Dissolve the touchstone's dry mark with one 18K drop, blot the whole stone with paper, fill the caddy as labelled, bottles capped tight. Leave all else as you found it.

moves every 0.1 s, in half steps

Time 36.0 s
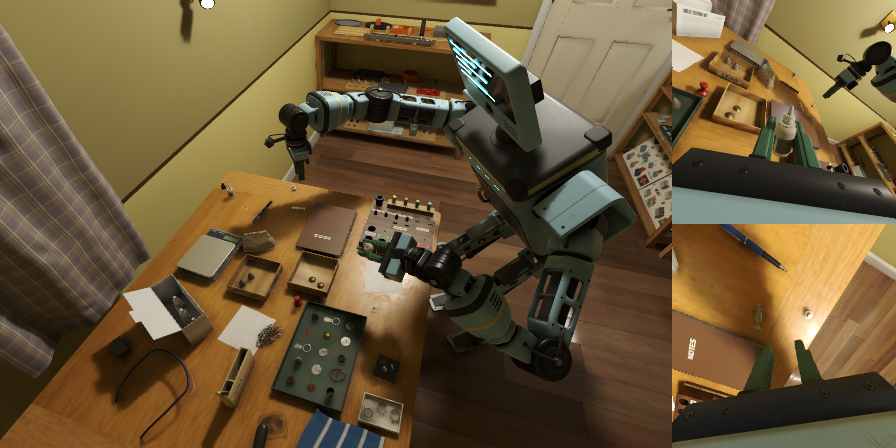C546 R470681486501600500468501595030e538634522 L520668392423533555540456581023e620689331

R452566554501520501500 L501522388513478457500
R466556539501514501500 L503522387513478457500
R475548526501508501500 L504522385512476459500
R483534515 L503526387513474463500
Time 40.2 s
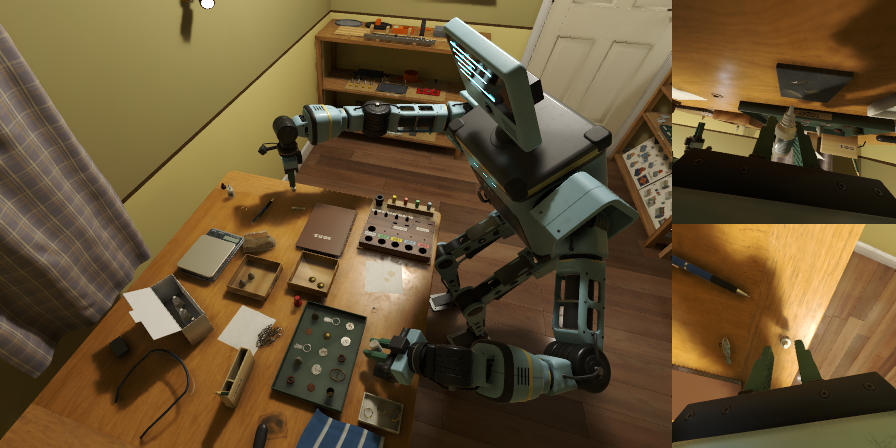C546 R462695495500600500477500597030e537642514 L522697340430557544447500415023e635685323

L499500499
L497500497
L497500497
hold
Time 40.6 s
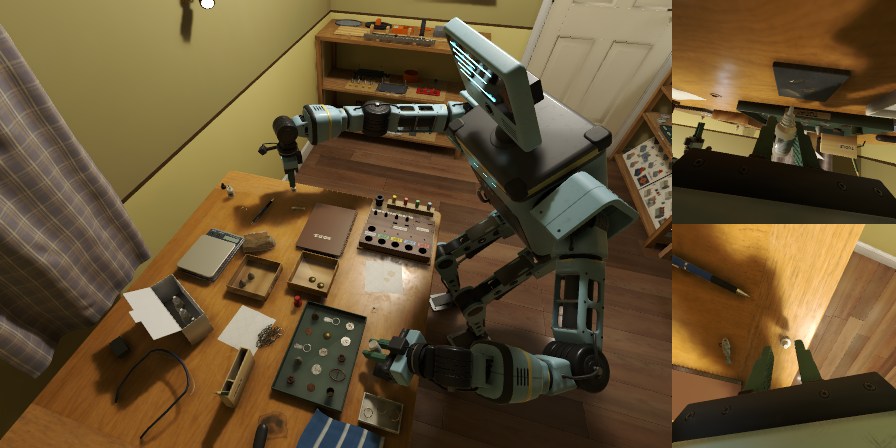C546 R462695495500600500477500597030e537642514 L522697339430557544447500415023e634685323

hold
hold
L500500500500500500508
hold
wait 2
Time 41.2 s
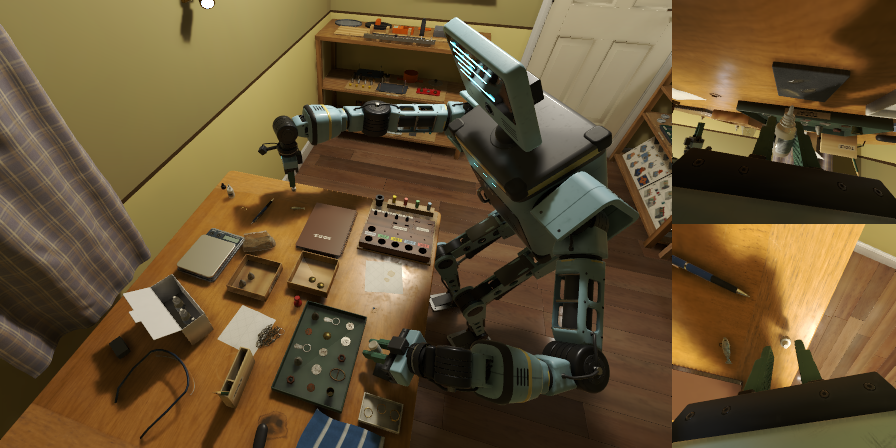C546 R462695495500600500477500597030e537642514 L521697339431557544447500415022e634685323

hold
hold
hold
hold
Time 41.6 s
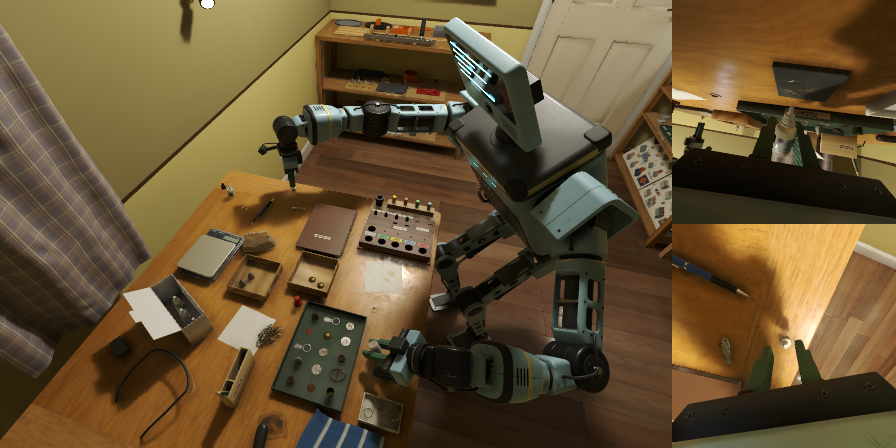C546 R462695495500600500477500597030e537642514 L521697339430557544447500415022e634685323

hold
L500494500
L500488500e500488494
L500478500
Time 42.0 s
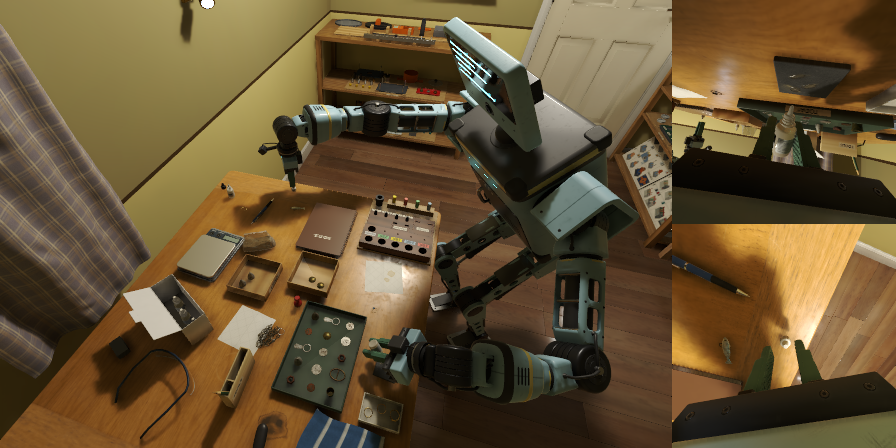C546 R462695495500600500477500597030e537642514 L521695339431557544447500415022e634684322

L500472500
L500482500
L500494500
hold
